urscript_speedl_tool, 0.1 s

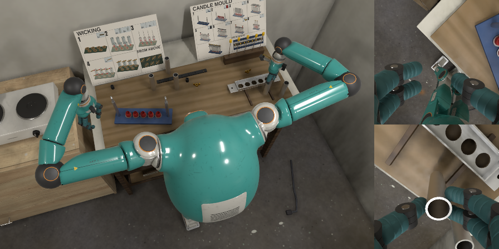R 385 1185 883, 0 100 1, 51 0 86, 17, tips 0 -17 145, 12 17 146, -12 17 146. L -403 1070 597, -1 100 0, 51 0 86, 31, tips 0 24 145, 12 -23 147, -12 -24 146. Base. Camera 2193, -2 88 47, 100 2 0

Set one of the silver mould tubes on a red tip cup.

speedl(in_tool([0.191, -0.101, -0.104, 0.00, 0.00, 0.00]), a=5) # right
rq_move(250) # right
set_thumb([0.000, 0.000, 0.000]) # right
set_index([0.000, 0.000, 0.000]) # right
set_middle([0.000, 0.000, 0.000]) # right
speedl(in_tool([0.000, 0.000, 0.000, 0.00, 0.00, 0.00]), a=5) # left
rq_move(193) # left
set_thumb([0.000, 0.000, 0.000]) # left
set_index([0.000, 0.000, 0.000]) # left
set_middle([0.000, 0.000, 0.000]) # left
set_base([0.000, 0.000, 0.00])
